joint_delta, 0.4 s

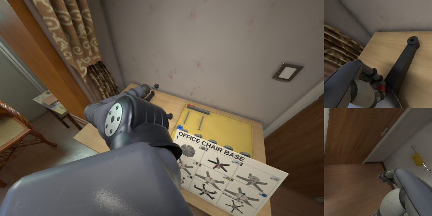R joints -3 124 18 122 101 -55 45, 462 -313 497, 0 0 -100, 100 0 0, 96, tips 15 -12 123, 21 106 124, 4 106 125, -13 107 122, -28 104 102. L joints -44 43 42 83 21 -67 82, 137 754 71, -1 0 -100, 27 -96 0, 5, tips 16 -35 124, 25 -55 125, 6 -56 125, -10 -43 56, -22 -42 51. Torso joints 826. Base. Head 72 48. Camera 74 73 735, 21 64 -74, 95 -32 0

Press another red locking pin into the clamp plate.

R495507506499502502504500 L518499482475495516499495t503472488i495515494m499513494r500501500l500500500 B500500500
